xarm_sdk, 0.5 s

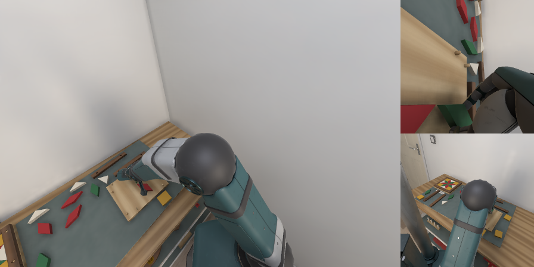R 331 531 53, 49 6 -87, -13 99 0, 18, tips 15 22 124, 15 68 126, 6 43 69. Base. Camera 21 178 680, 71 4 -71, 6 -100 0
arm.set_servo_cartesian([330.6, 530.6, 52.9, -180.0, 29.4, -172.7])
arm.set_gripper_position(162)
arm.move_thumb(14.6, 22.4, 124.2)
arm.move_index(14.9, 68.1, 125.6)
arm.move_middle(6.4, 43.4, 68.9)
base.move(0.0, 0.0, 0.0)

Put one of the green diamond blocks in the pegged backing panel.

arm.set_servo_cartesian([330.6, 530.9, 40.0, -180.0, 29.4, -172.7])
arm.set_gripper_position(31)
arm.move_thumb(14.9, 27.9, 123.3)
arm.move_index(15.2, 63.3, 124.6)
arm.move_middle(6.4, 43.4, 68.8)
base.move(0.2, 0.0, 0.0)
